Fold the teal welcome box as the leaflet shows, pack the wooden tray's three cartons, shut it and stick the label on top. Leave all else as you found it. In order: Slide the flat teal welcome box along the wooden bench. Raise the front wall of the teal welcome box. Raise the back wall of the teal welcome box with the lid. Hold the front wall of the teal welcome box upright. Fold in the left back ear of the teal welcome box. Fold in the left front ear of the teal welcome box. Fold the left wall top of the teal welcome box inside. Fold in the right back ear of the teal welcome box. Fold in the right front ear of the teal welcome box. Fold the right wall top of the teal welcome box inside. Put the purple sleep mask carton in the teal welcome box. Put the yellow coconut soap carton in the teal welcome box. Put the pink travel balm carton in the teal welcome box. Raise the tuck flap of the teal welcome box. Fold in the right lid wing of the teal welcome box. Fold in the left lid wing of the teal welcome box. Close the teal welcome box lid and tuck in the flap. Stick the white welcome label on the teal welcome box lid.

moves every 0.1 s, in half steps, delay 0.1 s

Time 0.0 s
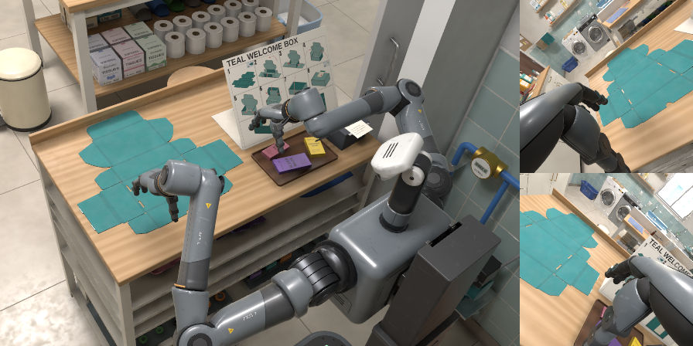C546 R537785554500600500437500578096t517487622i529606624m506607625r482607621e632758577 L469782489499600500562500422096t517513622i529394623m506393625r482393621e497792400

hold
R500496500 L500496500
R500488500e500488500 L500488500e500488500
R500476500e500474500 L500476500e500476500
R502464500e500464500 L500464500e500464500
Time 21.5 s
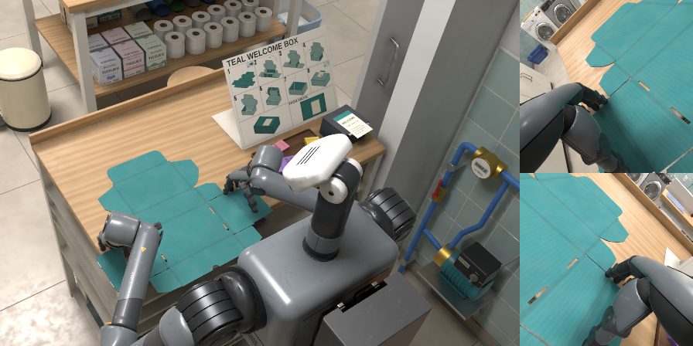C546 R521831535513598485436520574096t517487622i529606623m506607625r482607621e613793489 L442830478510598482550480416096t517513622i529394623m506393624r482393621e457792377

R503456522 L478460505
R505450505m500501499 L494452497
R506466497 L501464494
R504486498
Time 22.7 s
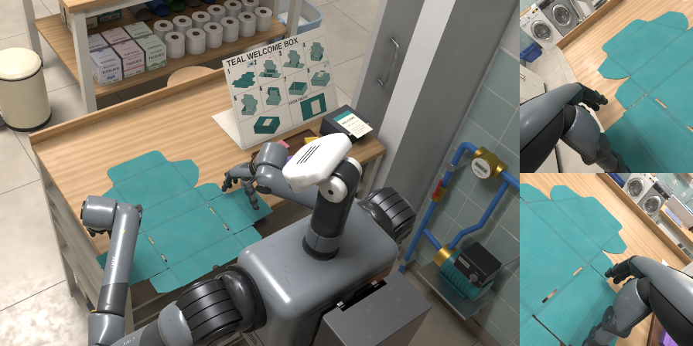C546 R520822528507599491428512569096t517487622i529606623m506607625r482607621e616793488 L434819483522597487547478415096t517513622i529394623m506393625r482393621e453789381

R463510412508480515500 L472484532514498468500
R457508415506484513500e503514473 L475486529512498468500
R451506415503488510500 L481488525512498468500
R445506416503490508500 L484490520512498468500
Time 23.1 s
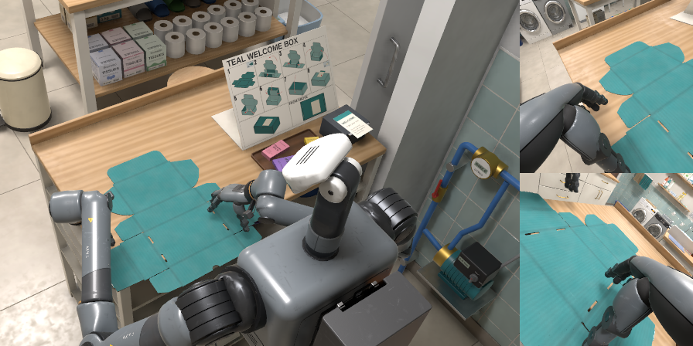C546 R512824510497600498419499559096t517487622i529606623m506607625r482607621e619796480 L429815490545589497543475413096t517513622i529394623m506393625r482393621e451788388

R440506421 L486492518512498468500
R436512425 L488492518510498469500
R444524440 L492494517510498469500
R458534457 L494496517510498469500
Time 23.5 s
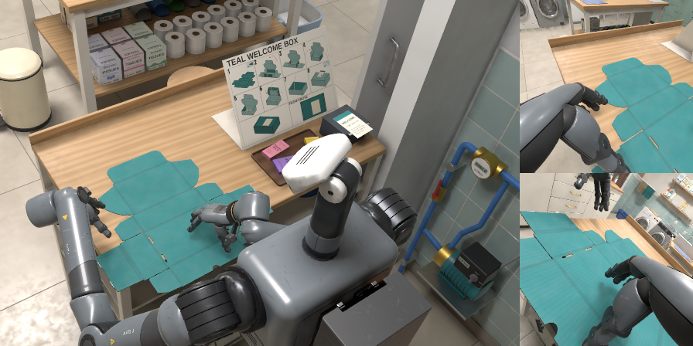C546 R499826493495600499417496556096t517487622i529606623m506607625r482607621e610801475 L427813494565576505538474411096t517513622i529394623m506393625r482393621e451787394

R479536476 L496496515508496467500
R495532493 L500496514508496467500
R502532500 L502498514508498469500
R502530502502500502500 L503500512508498467500
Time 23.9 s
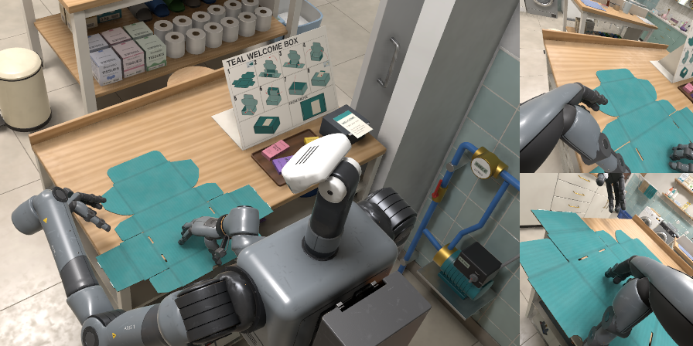C546 R494833489494600499417496556096t517487622i529606623m506607625r482607621e606803472 L427811498581557511533472410096t517513622i529394623m506393625r482393621e451786400

R504530500511500507500 L503500510506496467500
R504532500520500512500 L503504510504496469500
R504530500524500515500 L503504508504498479500
R504528500524500517500
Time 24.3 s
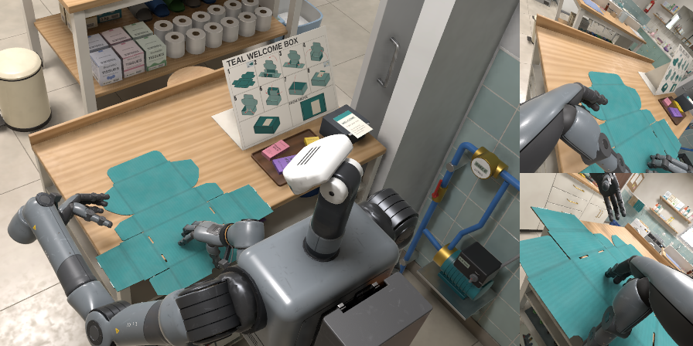C546 R494835488485598511418481555096t517486621i529606623m506607624r482607621e610803469 L429811499592537516528469409096t517513622i529394623m506393625r482393621e452786404

R504528501526500517500t500502501 L498500502
R502528502526500517500
R500526504526500517500m500500501e519500473
R501526506526500517500e514498480
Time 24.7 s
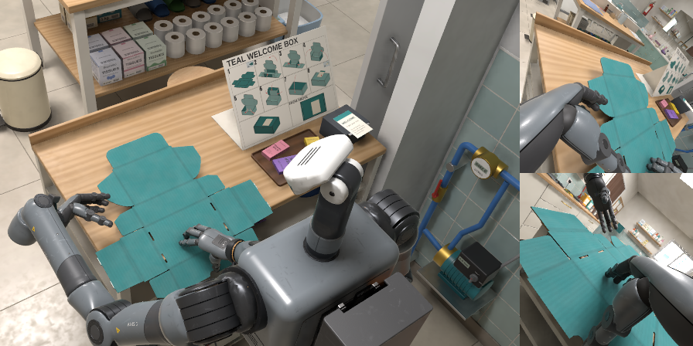C546 R495838488470590531423458549096t517486622i529606623m506607624r482607621e616804461 L429810499592535516527469409096t517513622i529394623m506393625r482393621e453786405

R499526506526500517500
R499526508526500517500t501502501m500500501
R497526510526498517500
R495524511526498517500m500499501
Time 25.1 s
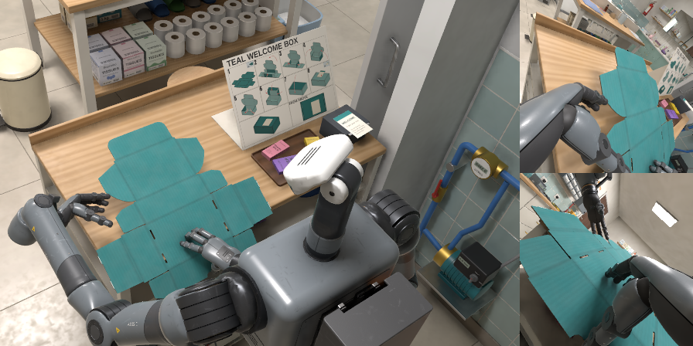C546 R494840489458576549431438538096t517487622i529606623m506608624r482607621e619803458 L429810499592535516528469409096t517513622i529395624m506393625r482393621e453786405

R495520511527500519500m500498501
R496518513527500519500
R496516513529500521500 Li500497499
R495516511529500521500m500498500
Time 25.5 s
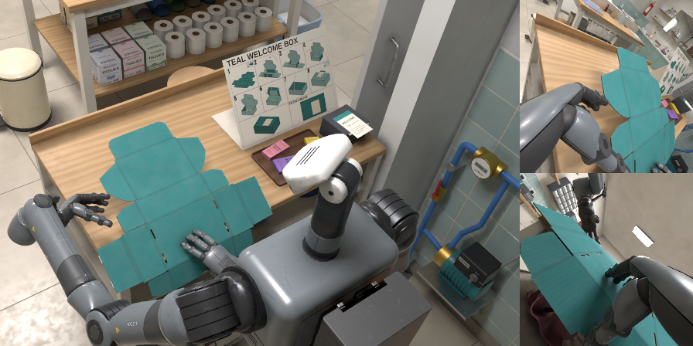C546 R493842490450561561439425526096t517488622i529606623m506608625r482607621e617803464 L428811499592535516528469409096t517513622i529396624m506393625r482393621e453786405

R494514515529500521500 Li500499500
R492512515526500517500
R494508513515500510500
R495504511504500503500m500497501
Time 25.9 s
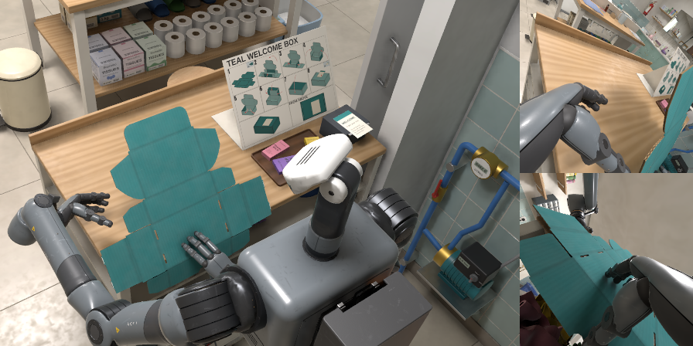C546 R493844491441536572453412506096t517487622i529606623m506608624r482607621e609804469 L428811500592535516528469409096t517513622i529394623m506393625r482393621e453786405

Rm500497501
hold
Rt499500500m500496501
hold
L496504502
Rt500501500
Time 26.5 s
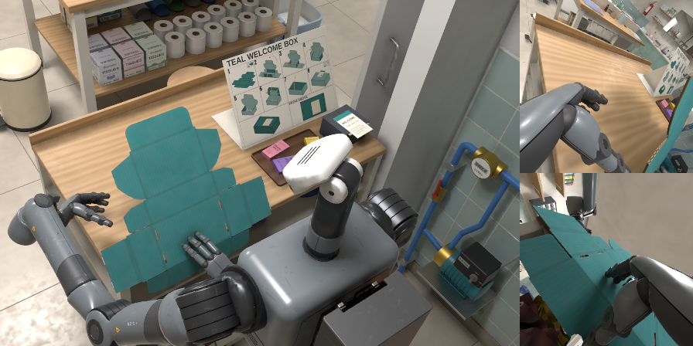C546 R493844491441535572454411505096t517487622i529606623m506608624r482607621e608804470 L429811500592535516528469409096t517513622i529393623m506393625r482393621e453786405

hold
Rm500496501 L498502502
hold
hold
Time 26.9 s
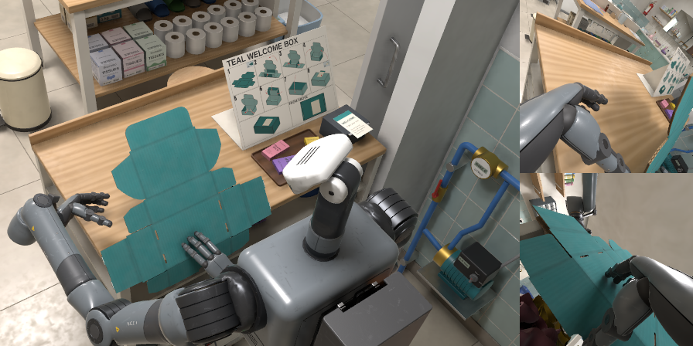C546 R493844491441535572454411505096t517486621i529606623m506608624r482607621e608804470 L428811500592535516528469409096t517513622i529393623m506393625r482393621e452786405

hold
Rt500502501
hold
Rt500503501m500495501
hold
L499506510
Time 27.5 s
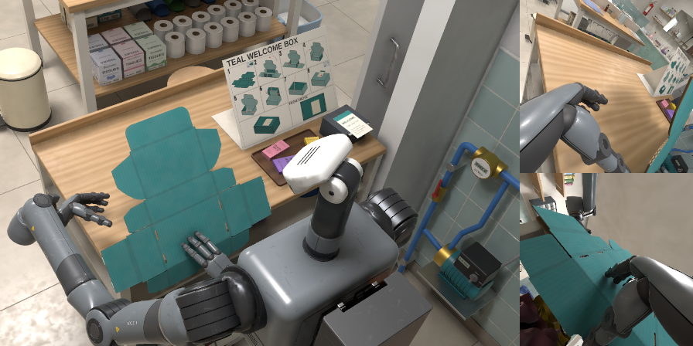C546 R493844491441535572454411505096t517487622i529606623m506608624r482607621e608804470 L428811500592535516528469409096t517513622i529393623m506393625r482393621e452786405

Rt500503501 L503514528
L516516544500502500500
L538510550
Rt501504501 L556504549
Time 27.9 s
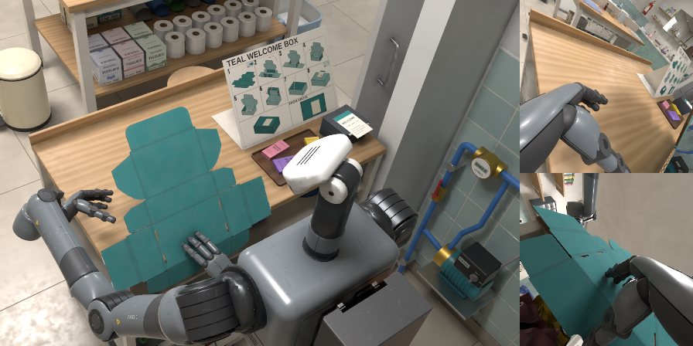C546 R493844491441535573454411505096t517487622i529606623m506608624r482607621e608804470 L430813506592535515527469409096t517513622i529393623m506393625r482393621e453784410

L564500547
L564500547
L564500547
R497502508496500497500m500494501 L559492535502500502500
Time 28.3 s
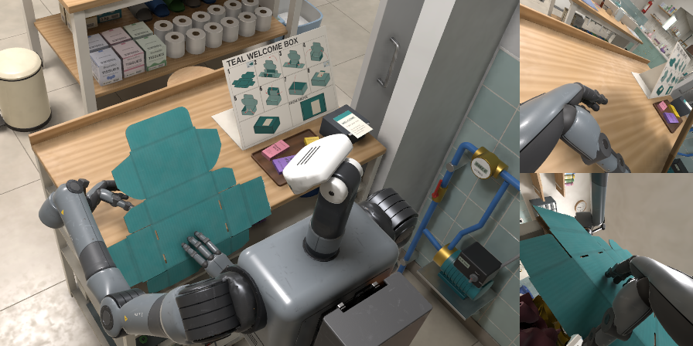C546 R493844491441535573454411505096t517488622i529606623m506608624r482607621e608804470 L444813516592535515527469409096t517513622i529393623m506393625r482393621e458787413

R499500508487500490500t500504501 L543470507504502503500
R499496506480502482500 L524462485507504507500
R499494504473502479500 L506474487511502511500
R499496506469502478500t500503500m500493502 L496492500513500510500
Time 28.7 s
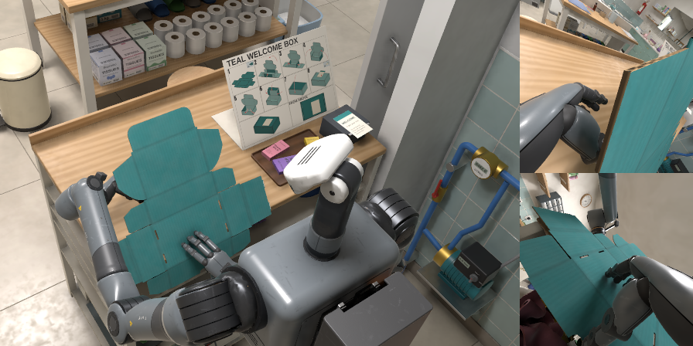C546 R493843490444546569448416513096t517490622i529606623m506608624r482607621e612803469 L453808517591539515526474407096t516510623i529393623m506393625r482393621e461791411

R497500508467502476500t500499500 L487506512514496512500t502504499
R497500510465502474500t499496499 L484512514514492514500
R497502510464500472500m500493503 L485516512512490515500t502506498
R497502510464500472500 L489518509510488515500t502508497
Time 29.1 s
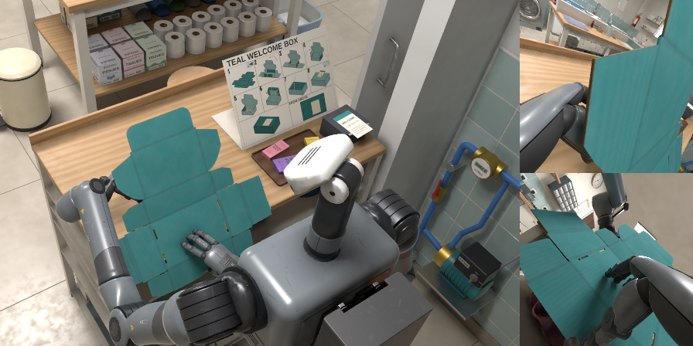C546 R494840488452566557437428530096t517489622i529606623m506608623r482607621e618803463 L450808519586546523532487406096t516508623i529393623m506393625r482393621e462792409

R496504513464500472500 L489522507506488517500t502510497
R496506515462502470500t500499500m500493504 L491524507504488518500t502511496e505512479
R496510515462502470500 L491530507503492512500t502511496
R496514515462502470500 L493534507502494504500t502512496
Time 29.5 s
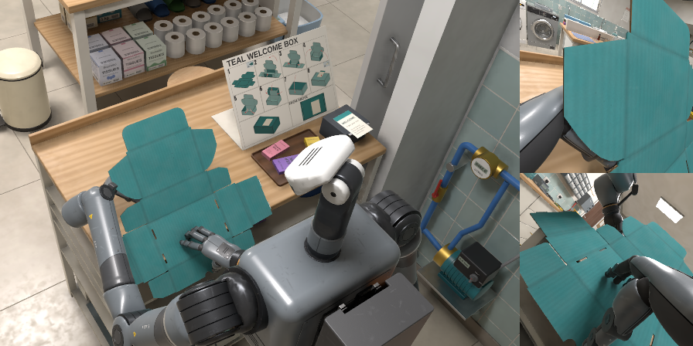C546 R495837488462583541427446543096t517487622i529606623m506606624r482607621e619804453 L448812520577555532540496409096t516508623i529393623m506393625r482393621e464795406

R496516517460502469500 L493538509t502512496
R498518516460502467500m500498503 L495540509500498500500t503512496
R498520514460502467500m500499503 L499536506t503513495
R500520514460502467500m500500503 L502530500t503513495
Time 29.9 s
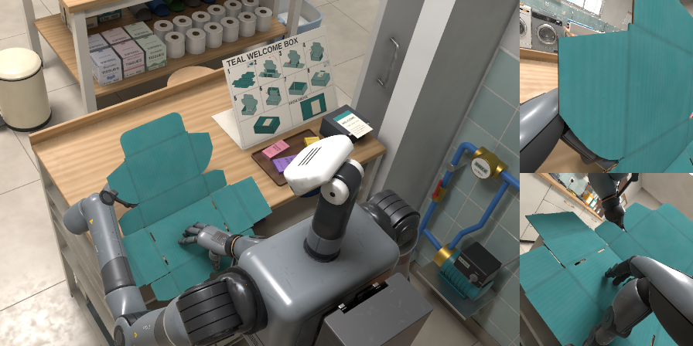C546 R494834488475595522421468551096t517487622i529606623m506603625r482607621e615805457 L446819521575556534542499409096t516510623i529393623m506393625r482393621e465795406

R501520512460500467500m500501503 L507522491500498500500
R501522510466500470500m500502502 L509516489t504513495
R503526508477502479500m500503502 L505508493
Rm500502501
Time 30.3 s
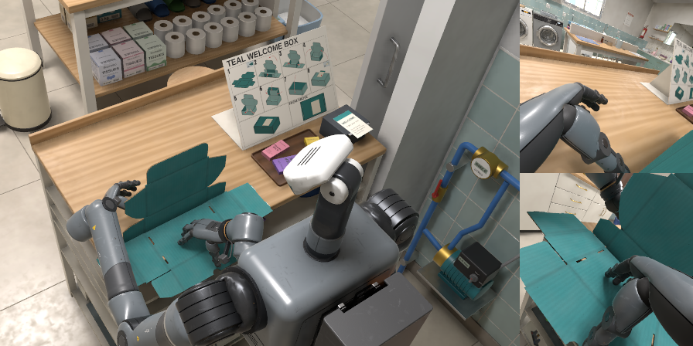C546 R494834488490599503417490555096t517487622i529606623m506605626r482607621e608805463 L448822519575556535543500410096t517515621i529393623m506393625r482393621e467797404

R504524503m500503501
Lt501505498
Rm500502500 Lt500504498
Rm500502500 Lt500502499
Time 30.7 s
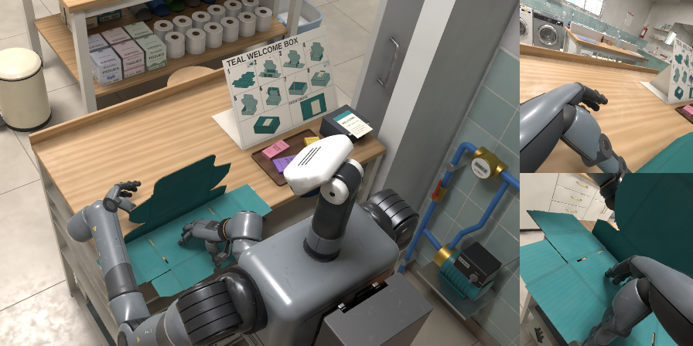C546 R494833488490600502417491555096t517487622i529606623m506606626r482607621e607806464 L448822519575556535543499410096t519519620i529393623m506393625r482393621e467797403

L498504496500498498500t499501499
Rm500503500 L496504482500494500500t499500500
L497506474t499500500
L503506471498496500500
L509508475500498502500t498503498
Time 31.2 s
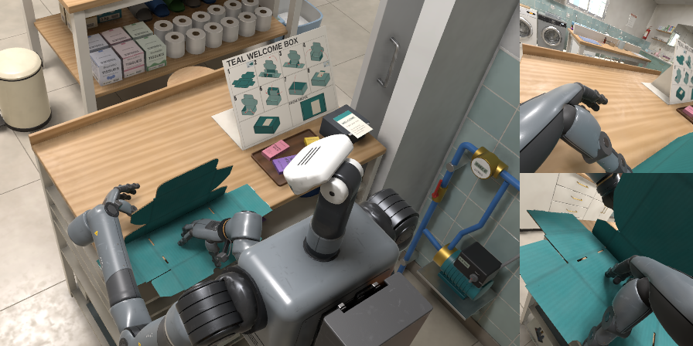C546 R494834488490600501417491555096t517487622i529606623m506607625r482607621e607806464 L448822516574556537545500411096t519513622i529393623m506393625r482393621e469799399

L515512476500500504500t497505498
Rm500503501 L517514476501500506500
L515518478501500508500
L512518484501500508500
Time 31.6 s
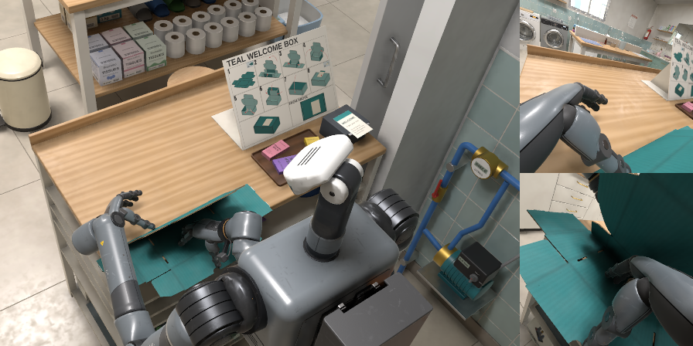C546 R494834488490600501417491556096t517487622i529606623m506607624r482607621e607806464 L451823510571558539547501412096t518512622i529393623m506393625r482393621e472801393

L505514493t498505498
L500510504498502498500
L490502517497502492500
L480494531499500490500
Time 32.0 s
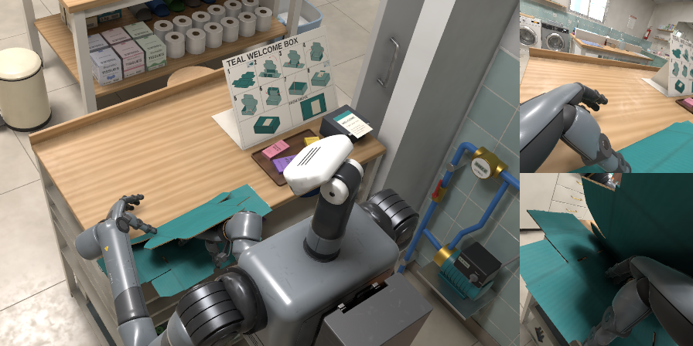C546 R494834488490600502417491556096t517487622i529606623m506607625r482607621e607806464 L452824508569561539547503412096t519509623i529393623m506393625r482393621e473802390

L472494536499500490500t497504498
L470498538t498501499
L471506540498500496500t498499500
L474508535t499498501
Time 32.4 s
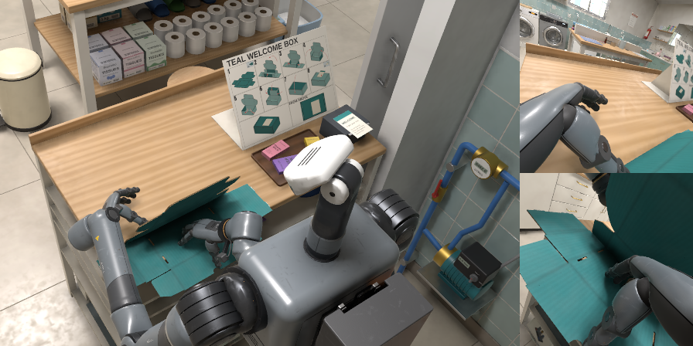C546 R494834488490600502417491556096t517487622i529606623m506607625r482607621e607806464 L448822514574556537546499411096t516515621i529393623m506393625r482393621e469799398

L481510527t500497501
L486510518498500500500t501497501
L490510515t501496501
Rm500503500 L490512515498502500500t501498501
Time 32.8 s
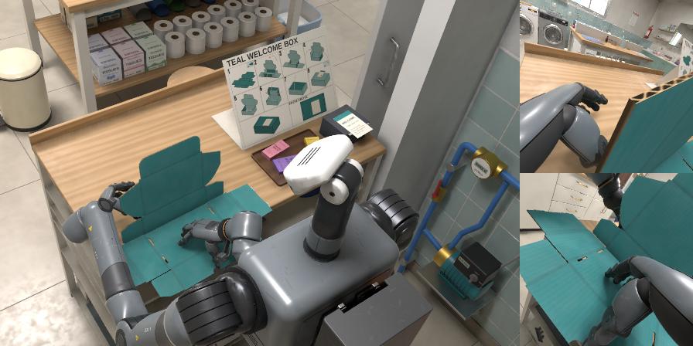C546 R494834488490600502417491556096t517487622i529606623m506607625r482607621e607806464 L444824519574556537546498411096t515511622i529393623m506393625r482393621e466796405

L490512515t502498501
Rm500503500 L490514515498502498500t501501500
L492514515498502496500t501503499
L493514511498502496500t500504499
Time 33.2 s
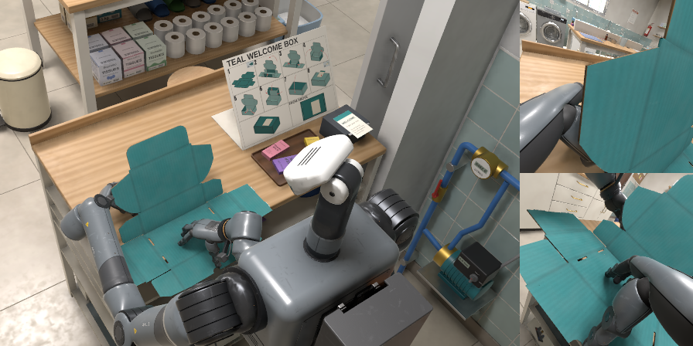C546 R494834488491600501417491556096t517487622i529606623m506607624r482607621e607806464 L443825522575556535544497410096t517509623i529393623m506393625r482393621e465794408

Rm500503501 L495508507
hold
L497502504500500500500t500501500
hold
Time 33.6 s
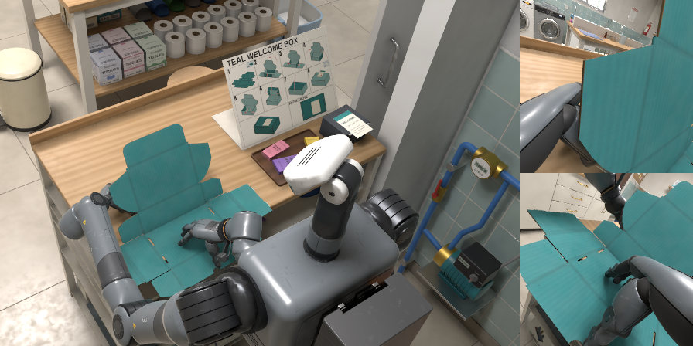C546 R494834488491600501417491556096t517487622i529606623m506607624r482607621e607806464 L442827523576555534544495410096t517512622i529393623m506393625r482393621e464793411

hold
Lt500501500
hold
L497506504
hold
Rm500503501
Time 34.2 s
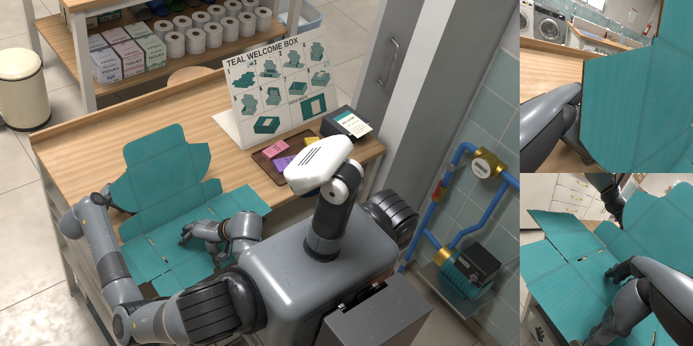C546 R494834488491600501417491556096t517487622i529606623m506607624r482607621e607806464 L442827523576555534543495410096t517513622i529393623m506393625r482393621e464793411

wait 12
Rm500504501
hold
hold
hold
hold
hold
Rm500504500
hold
hold
hold
hold
hold
Lt501500500
hold
Rm500503500
hold
hold
Lt500501500
hold
hold
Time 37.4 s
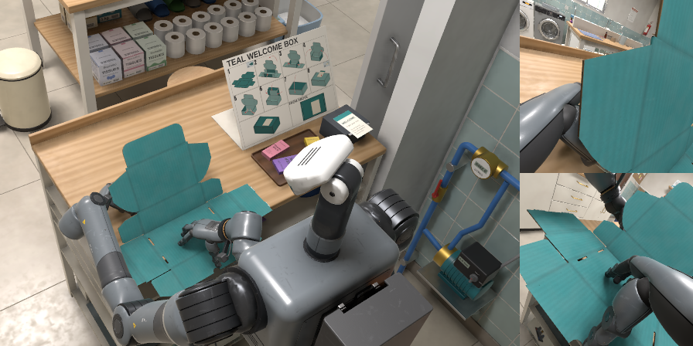C546 R494834488491600501417491556096t517487622i529606623m506608624r482607621e607806464 L442827523576555534543495410096t517513622i529393623m506393625r482393621e464793411

L461496481503500508500
L424486457506502517500t499500500
L413480446505508522500
Rm500500501 L426478443499512522500
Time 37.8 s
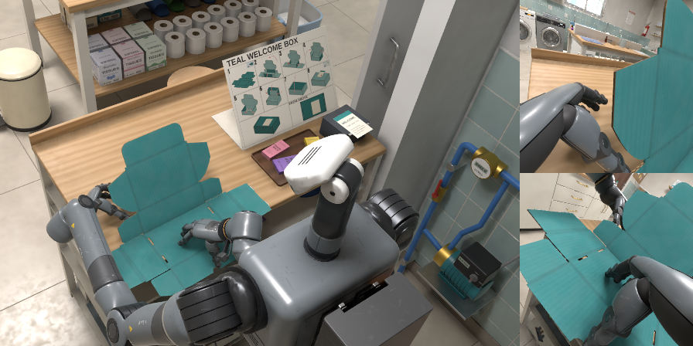C546 R494834488491600501417491556096t517487622i529606623m506609624r482607621e607806464 L432824517572560535543502410096t517513622i529393623m506393625r482393621e461792408

L457470429496508521500
Rm500500502 L490464415498500516500
Rm500500502 L514468404498496516500
R502516504m500499502 L524476402496496517500
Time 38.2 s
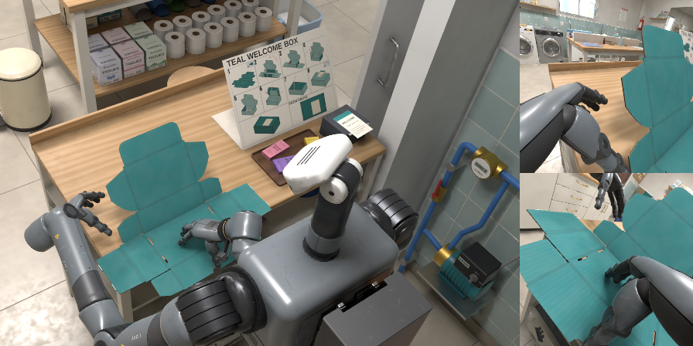C546 R494834488491600501417491556096t517487622i529606623m506609624r482607621e607806464 L425818500563571531539506408096t516513622i529393623m506393625r482393621e457792395

R504494503 L530488418492508519500
R511470505493498493500t500502501i500498501m500495501r500498500 L531500438491520521500
R525458505500492502500t500507502i500496501m500495500 L531506456490528519500
R540464501509484511500t500516504i499491503m500494500r500495500 L534506466490530517500
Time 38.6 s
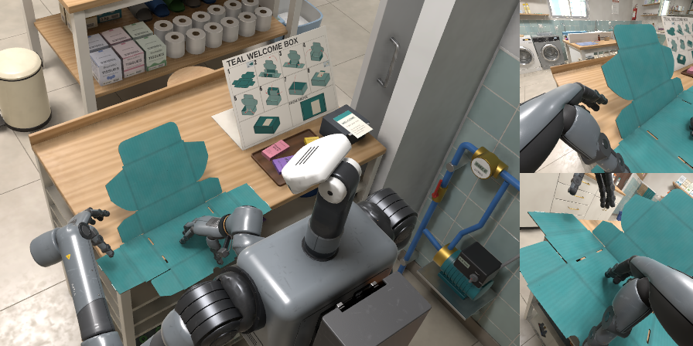C546 R496830489493600500417494555096t517488622i529605624m506606626r482606621e606806465 L432816483553582523530507405096t516513622i529393623m506393625r482393621e461795376

R546476496512478517500t500503501i500497501m500499499r500498500 L535504474492532517500
R542482495515476520500t500501500i500497500m500497499r500495500 L532508478494534519500
R536486496513476523500i500499499m500497499 L528512482496534517500
R534490496513476523500t500504501m500499500r500495500 L528514484496532517500
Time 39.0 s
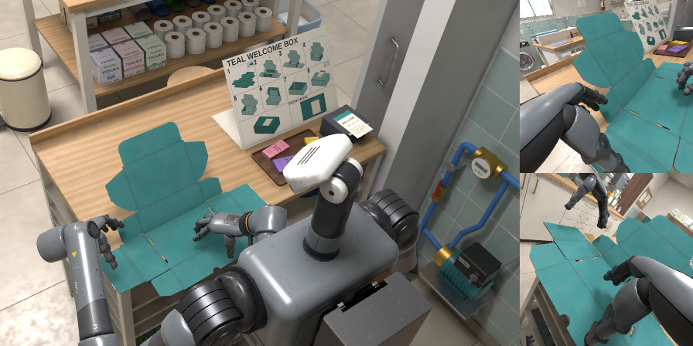C546 R505824488479597507411478540089t517495624i528598626m506602624r483601621e621801465 L438818477545589506506504400096t516513622i529393623m506393625r482393621e458792373

R534490494511476523500t501519502i500494501m500495501 L528514484496532517500
R533490492509478523500t500503499i500502498m500495500r500496500 L529514486496534517500
R531492490507478525500 L521512493500534518500
R529496490505478526500t500493498m500496500r500496500 L510510499504532518500
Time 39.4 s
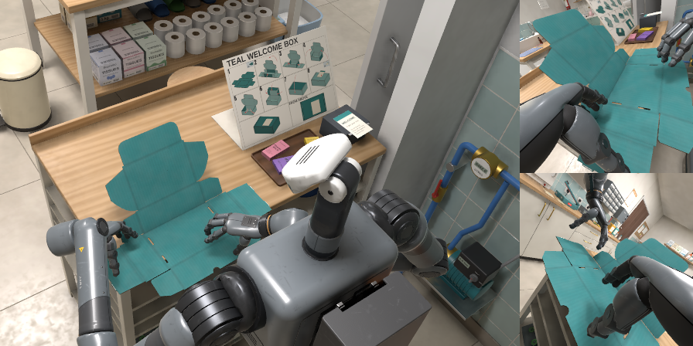C546 R511822487461592510411460522074t517505625i528593627m506597625r483596621e638792464 L444821474533594494481500402096t516513622i529393623m506393625r482393621e456790373

R525500491505478526500t500498499i500501499m500497500 L506508503506532517500
R523504491503478528500t500502500i500496500m500496500r500497500 L509506505506532517500
R523510489501478528500 L513508506508532517500
R523518491501478528500t500502500i500496500m500497500r500498500 L515508508510534517500
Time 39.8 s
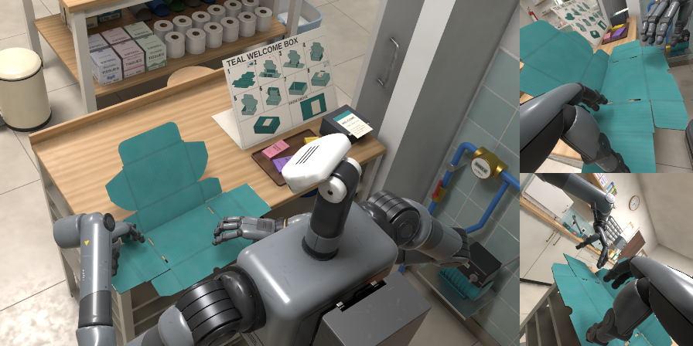C546 R516822485442582505419442507076t517501624i528594625m506593624r483593621e648782466 L445823475519598491458500409096t516513622i529393623m506393625r482393621e453788375

R519534492501482524500t500508500 L517508510510534517500
R513554494498486520500t500515500i500494500m500496500 L522510513510532515500
R497574504499490512500t500502500i500499500m500499500 L531512520512532515500
R483580512t500494500m500501500 L540516527512532513500
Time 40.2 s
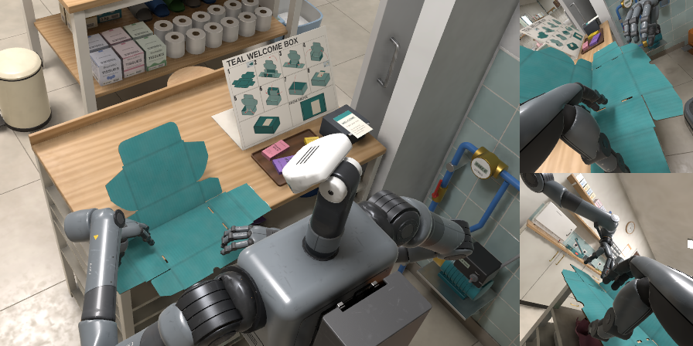C546 R519830483430571497429430497062t517511624i527589625m506590625r483592621e649779469 L449825477505600496437500422096t516513622i529393623m506393625r482393621e452788378

R485552510t500491500 L558520547507526509500
R495518505m500501500 L572520564503520506500
L581518573502512504500
R502500500 L577516571500506502500
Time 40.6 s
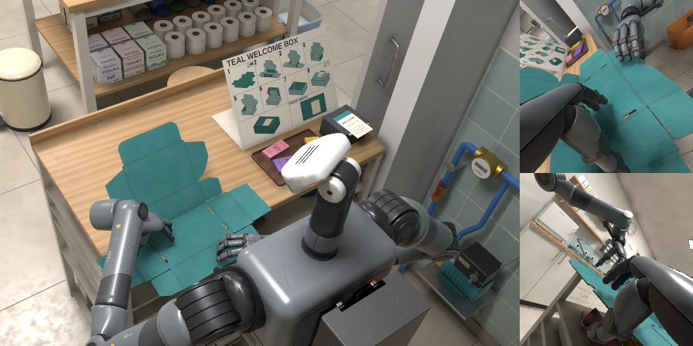C546 R516839485429570496430429496072t517503624i528590625m506591625r483591621e644784471 L461829489498600500424499435096t516513622i529393623m506393625r482393621e453789387

L550518544500502502500
L518522518e516512516
L502526502
L502524500
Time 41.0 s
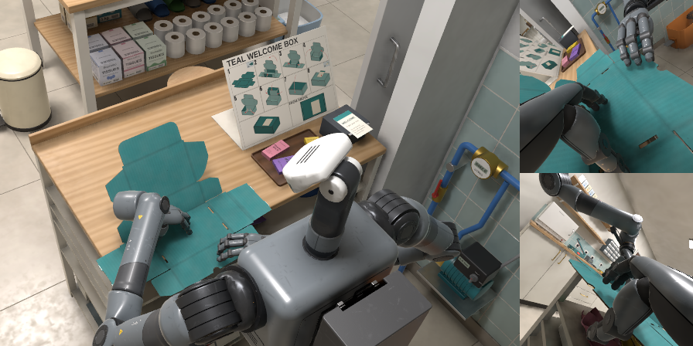C546 R517840485429571496430429496072t517503624i528590625m506591625r483591621e644784471 L470833497497600500423498436096t516513622i529393623m506393624r482393621e456791397

L502524500
hold
hold
Lt501500500m500498502
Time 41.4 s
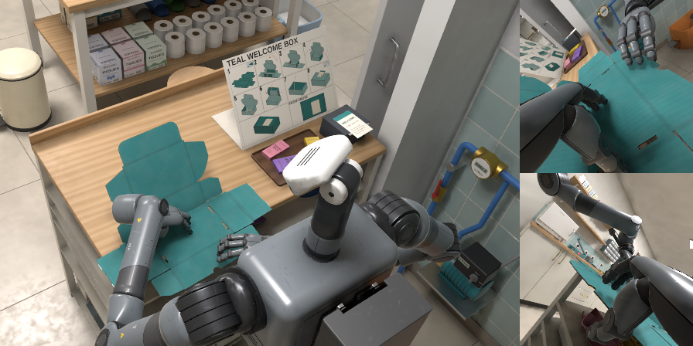C546 R517839484429571496430429496072t517503624i528590625m506591625r483591621e644784471 L471834497499600503423501436096t516513622i529393623m506394623r482393621e457792396

hold
hold
R499502506
R499502508
